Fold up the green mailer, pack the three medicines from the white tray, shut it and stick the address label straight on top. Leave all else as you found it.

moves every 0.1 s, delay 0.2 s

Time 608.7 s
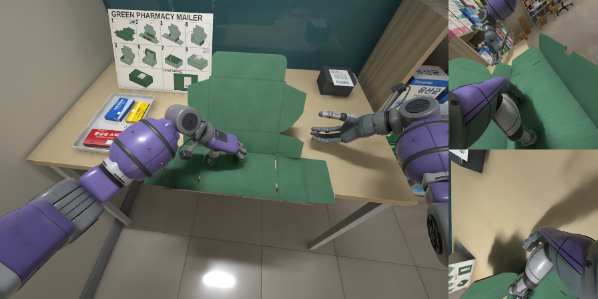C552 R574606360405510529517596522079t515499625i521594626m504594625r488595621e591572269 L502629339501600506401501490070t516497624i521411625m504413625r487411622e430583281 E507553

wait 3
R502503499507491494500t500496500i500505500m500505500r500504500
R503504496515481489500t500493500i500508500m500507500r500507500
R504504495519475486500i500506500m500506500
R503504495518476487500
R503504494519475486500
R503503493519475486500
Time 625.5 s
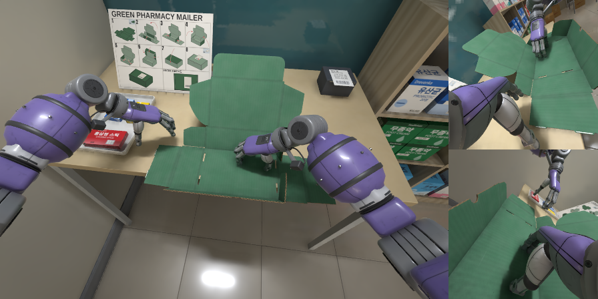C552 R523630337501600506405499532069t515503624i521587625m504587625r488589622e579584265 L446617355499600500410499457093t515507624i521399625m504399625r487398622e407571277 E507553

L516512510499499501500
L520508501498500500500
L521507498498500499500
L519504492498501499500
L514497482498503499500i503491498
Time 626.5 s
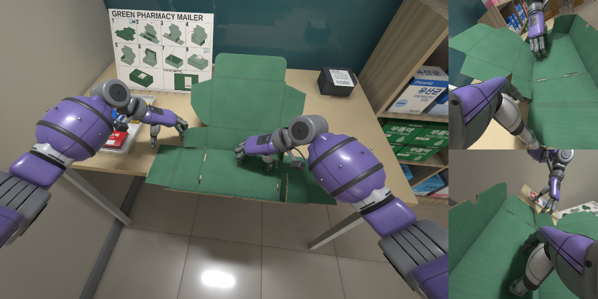C552 R523630337501600506405499532070t515501624i521585625m504587625r488589622e580584264 L455622355497600497409496458086t515507625i517413627m502399625r487398622e412574279 E507553

L526500482508511499500i505487495m501501500
L524501482508508499500i503495498m499500500
L522504481507505500500i501500500
L522507483506503501500i499503502
L523508489506502501500i499506503
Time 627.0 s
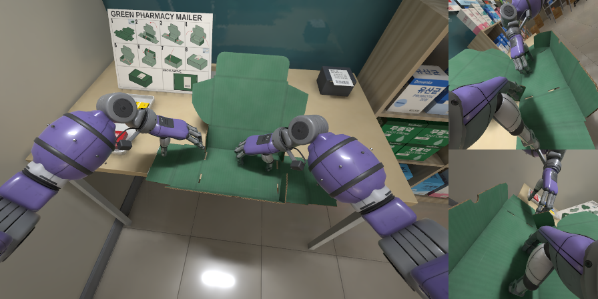C552 R523630337501600506405499532070t516501624i520584624m504588625r488589622e579584264 L468619343503599511403505476096t515507625i526387621m505399625r487398622e408578271 E507553

L524508497505501501500i497508503
L524510505504500501500i496508503
L524513512i497506502
L520515517
L515513516
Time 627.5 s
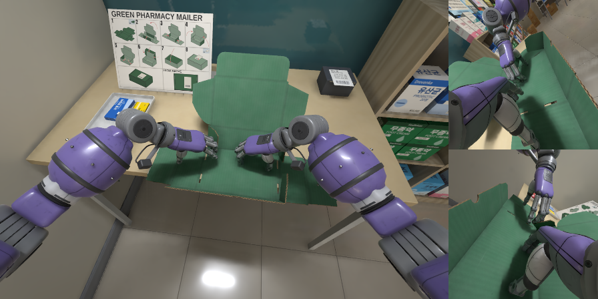C552 R523630337501600506405499532070t516501624i520584624m504588625r488589622e580584264 L480623339501598521402505480095t515507625i523395625m504399625r487398622e412582269 E507553

L508508510r500499499
L502503504
hold
hold
Lr500499500
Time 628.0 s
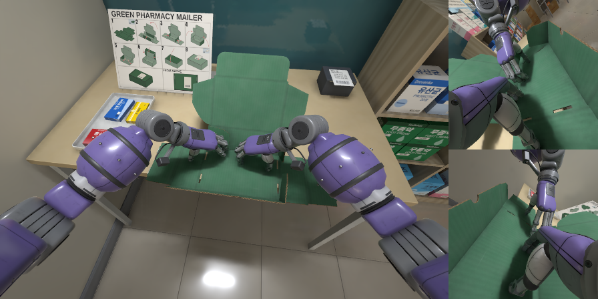C552 R523630337501600506405499532070t516501624i520584624m504588625r488589622e579584264 L486628344501598521402505480093t515507625i521399626m504399625r488399621e419584273 E507553

hold
Lr500499500
L497495498
L490482492
L485470486499500500500
L486466482497499499500
L489465481495498499500
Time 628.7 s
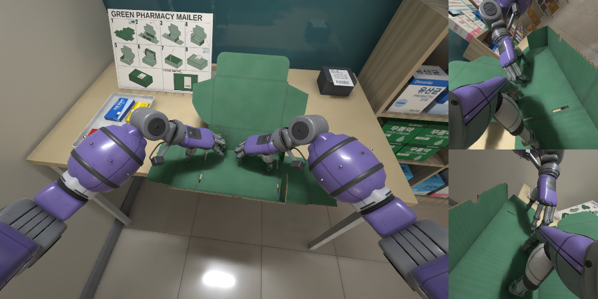C552 R523630337501600506405499532070t516501624i520584624m504588625r488589622e579584264 L483623342501598521402505480093t515507625i521399626m504399625r488398621e416583272 E507553

L490466480495498499500
L479471482494497501500
L455483484490493504500
L435493486487491506500r500501500
L427497487487490507500
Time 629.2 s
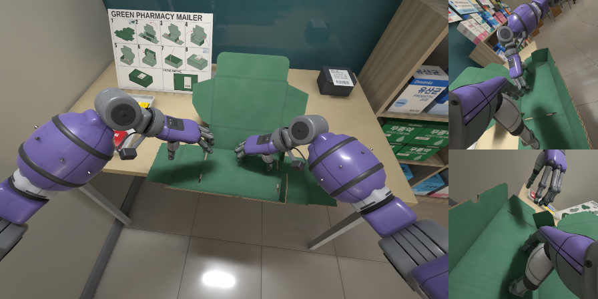C552 R523630337501600506405499532070t516501624i520584624m504588625r488589622e579584264 L475606331500599514403504475093t515507625i521399626m504399625r488398621e405577268 E507553

L439497490489492506500
L468499495494496504500
hold
hold
hold
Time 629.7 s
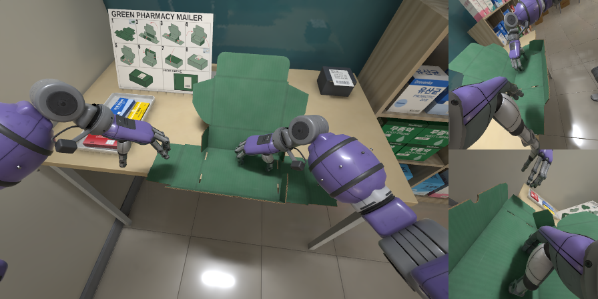C552 R524630337501600506405499532070t516501624i520584624m504587625r488589622e580584264 L448604325491600497407490464093t515507625i521399626m504399625r488399621e390564260 E507553

hold
L500501502
L500502502
hold
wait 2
L492512492500497500500
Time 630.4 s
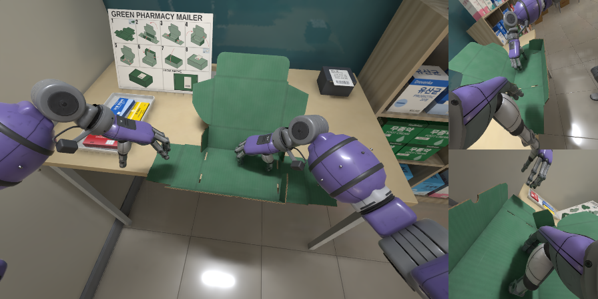C552 R523630337501600506405499532070t516501624i520584624m504587625r488589622e579584264 L448604325490599497407490464093t515507625i521399626m504399625r488399621e390565260 E507553

L485523482500493500500
L481529476499492500500e485492466
L483527476500492500500e487491468
L488523472500490500500
L495518467500488500500
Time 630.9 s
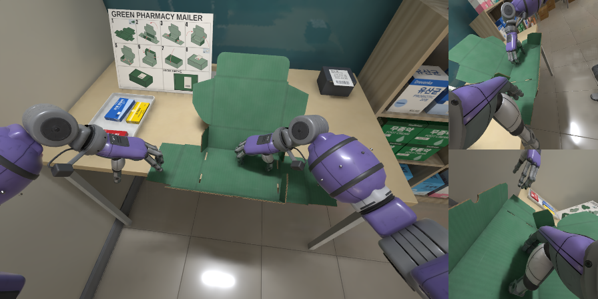C552 R524630338501600506405499532070t516501624i520584624m504587625r488589622e580584265 L442613317491599495411490456093t515507625i521399626m504399625r488399621e386562251 E507553

L500514464499486500500
L505513464499485500500e498498465
L514511467499483500500
L523509472500482500500
L532507481500482500500
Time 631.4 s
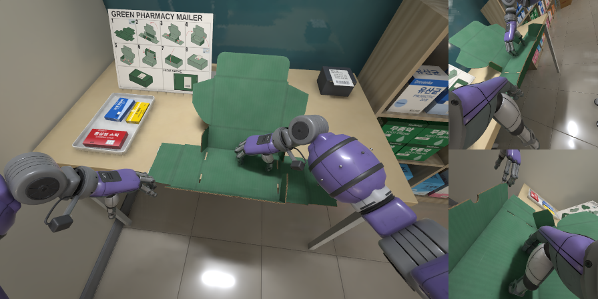C552 R523630337501600506405499532070t516501624i520584625m504587625r488589622e579584264 L441621299492599494424490436093t515507625i521399626m504399625r488399621e381557233 E507553

L536505493500484500500
L528505508500489500500
L519506517501494499500
L513506520502498499500
L511506521502499498500
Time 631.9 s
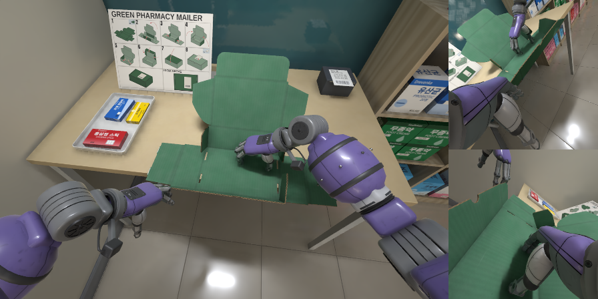C552 R523630337501600506405499532070t516501624i520584625m504588625r488589622e579584264 L456624295495600492444491418093t515507625i521399626m504399625r488399621e392575224 E507553

L505504525505501496500
L499501528508505494500
L499496530507510495500
L503492530503514497500
L511491527501517499500
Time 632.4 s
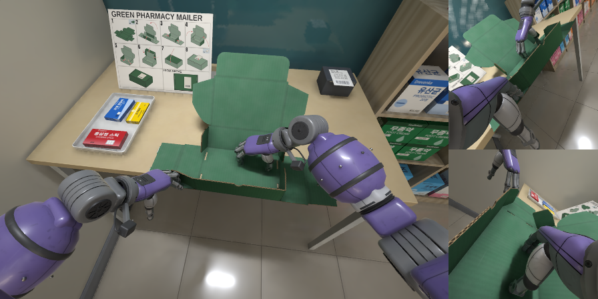C552 R523630338501600506405499532070t516501624i520584624m504588625r488589622e579584265 L459626307501600501441501419093t515507625i521399626m504399625r488399621e397580230 E507553

L518493522500518500500
L523495516500520500500m501499500
L525497512500522500500
L524500507500523500500
L522502503500523499500i500497499
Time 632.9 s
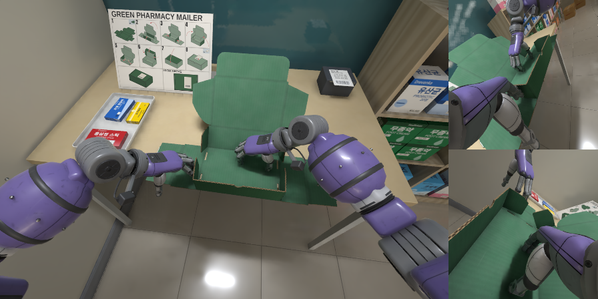C552 R523630337501600506405499532070t516501624i520584624m504588625r488589622e579584264 L466622317502600502421503439092t515507625i521401626m504399625r488399621e396578247 E507553

L520504499499523499500m499500500
L519506497499523500500i500497498
L515508497500523500500
L511508497500521500500i501498499
L506506498500514500500
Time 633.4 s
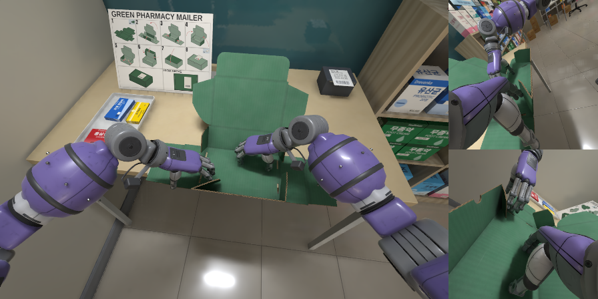C552 R523630337501600506405499532070t516501624i520584624m504588625r488589622e579584264 L478623318503600501402503481093t515507625i520399625m504399625r488399621e403580260 E507553

hold
Li501499500
hold
Li501500500
hold
Li500500501
hold
